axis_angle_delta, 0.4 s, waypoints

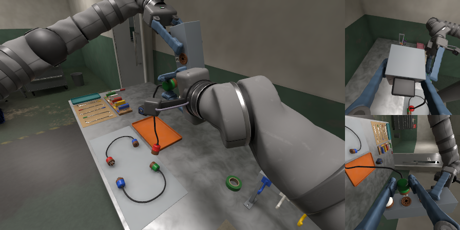R 531 53 433, 40 89 -21, -4 25 97, 29. L 639 70 523, -9 -86 -51, -99 13 -6, 63. Camera 242 -210 589, 65 54 -53, 65 -76 2

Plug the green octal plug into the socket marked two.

right position: 0.4 -0.1 0.1; rotation: 0.89 -0.30 -0.34 0.1; gripper: 0.0
left position: -0.1 0.1 0.1; rotation: -0.95 -0.25 -0.20 0.2; gripper: 5.3
